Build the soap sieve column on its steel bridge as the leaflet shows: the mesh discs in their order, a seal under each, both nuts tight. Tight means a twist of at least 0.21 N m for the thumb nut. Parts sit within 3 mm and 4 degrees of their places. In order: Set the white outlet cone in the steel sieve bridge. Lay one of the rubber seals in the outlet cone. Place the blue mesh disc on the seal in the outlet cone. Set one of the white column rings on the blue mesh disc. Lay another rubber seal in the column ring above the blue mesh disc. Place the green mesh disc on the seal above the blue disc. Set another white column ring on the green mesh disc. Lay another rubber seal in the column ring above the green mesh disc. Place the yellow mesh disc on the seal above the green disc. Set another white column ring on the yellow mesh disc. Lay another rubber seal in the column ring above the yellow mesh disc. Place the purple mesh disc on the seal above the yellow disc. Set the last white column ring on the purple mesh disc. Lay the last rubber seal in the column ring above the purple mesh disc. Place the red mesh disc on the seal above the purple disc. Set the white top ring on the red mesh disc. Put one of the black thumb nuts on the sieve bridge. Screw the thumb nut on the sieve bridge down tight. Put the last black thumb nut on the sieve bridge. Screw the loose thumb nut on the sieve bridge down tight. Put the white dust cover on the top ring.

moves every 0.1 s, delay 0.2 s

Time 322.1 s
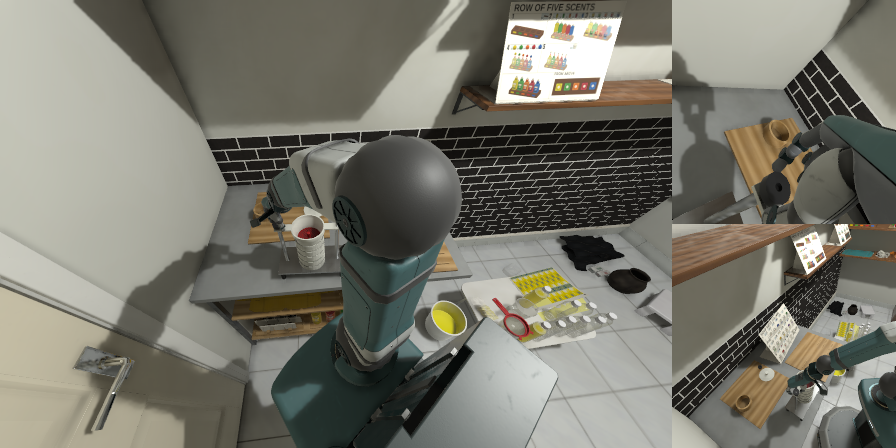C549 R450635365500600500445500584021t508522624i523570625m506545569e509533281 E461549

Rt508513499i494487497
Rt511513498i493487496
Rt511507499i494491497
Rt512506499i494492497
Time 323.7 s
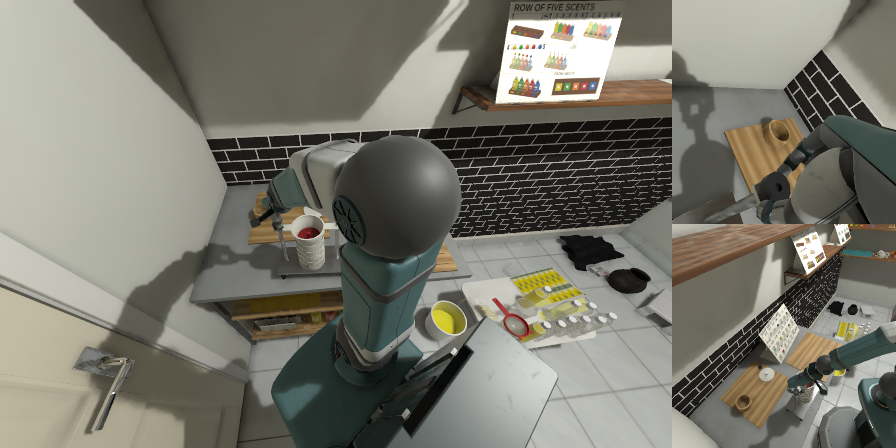C549 R450635365500600500445500584019t516523624i515569625m507545569e508533281 E461549

Rt481507500i517493500
Rt485510500i513491500
Rt494511499i505490499
Rt505513499i497488498
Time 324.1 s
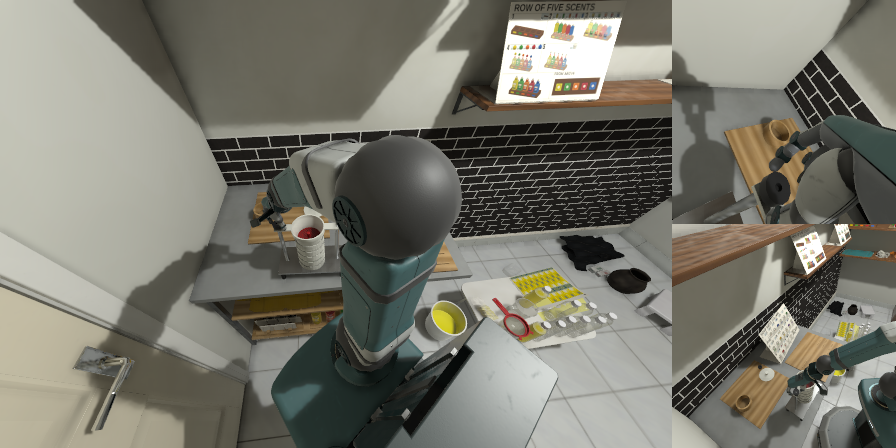C549 R450635365500600500445500584017t501524625i530567625m506545569e509533281 E461549

Rt511513499i493487497
Rt512507500i494491497
Ri493492497
Rt512506499
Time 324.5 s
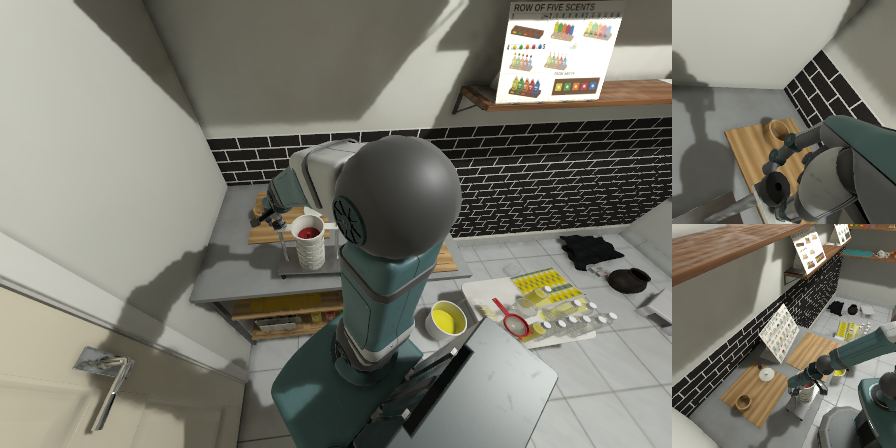C549 R450635365500600500445500584003t499534624i531559625m506545569e508533281 E461549

Rt513507498i493492496
Rt513508497i492492496
Rt514509497i492492496
Rt514511497i492491496
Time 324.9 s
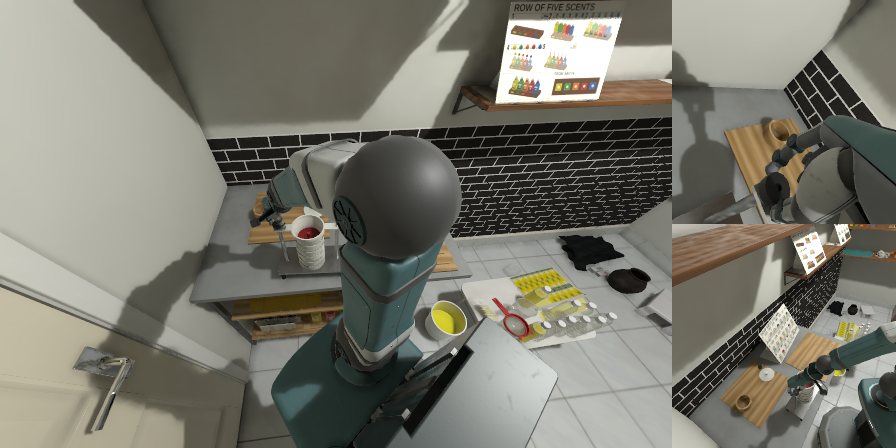C549 R450635365500600500445500584009t503529624i528562625m506545569e508533281 E461549

Rt513512496i494489496
Ri496488496
Rt505499500i496501500
Rt503496500i498504500
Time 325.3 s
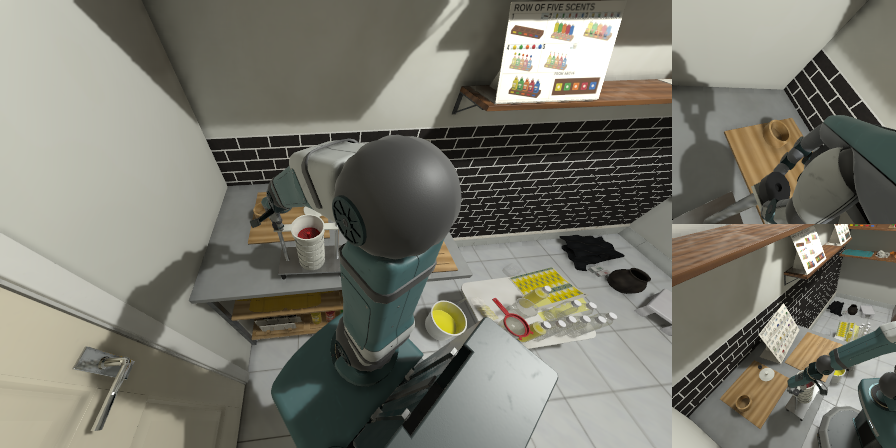C549 R450635365500600500445500584015t513526624i517566625m506545569e508533281 E461549

Rt502495500i498505500
Rt497496500i503504500
Rt489500500i510500500
Rt483505500i517495500
